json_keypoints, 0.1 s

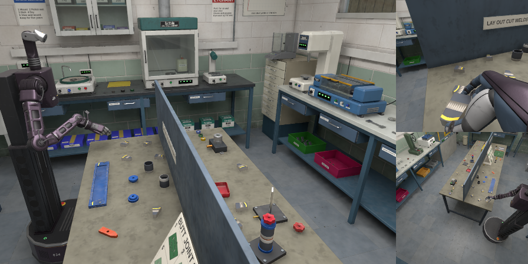R 402 -33 101, 34 61 -72, 87 -49 0, 33, tips 12 6 104, 12 67 105, 5 38 53, -8 35 47, -18 35 42. Base. Camera 788 -1751 812, 12 91 -40, 99 -13 -1
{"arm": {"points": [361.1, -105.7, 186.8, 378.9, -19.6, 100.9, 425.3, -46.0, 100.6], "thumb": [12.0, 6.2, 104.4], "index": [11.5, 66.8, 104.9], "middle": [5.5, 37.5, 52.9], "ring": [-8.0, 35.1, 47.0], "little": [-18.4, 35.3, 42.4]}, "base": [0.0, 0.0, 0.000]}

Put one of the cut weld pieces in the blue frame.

{"arm": {"points": [360.8, -104.7, 187.2, 385.4, -22.3, 101.3, 418.6, -41.3, 101.1], "thumb": [13.8, 27.1, 101.6], "index": [14.2, 46.4, 101.1], "middle": [5.5, 37.5, 52.8], "ring": [-8.1, 35.2, 47.0], "little": [-18.2, 35.4, 42.2]}, "base": [-1.1, -6.3, 0.006]}
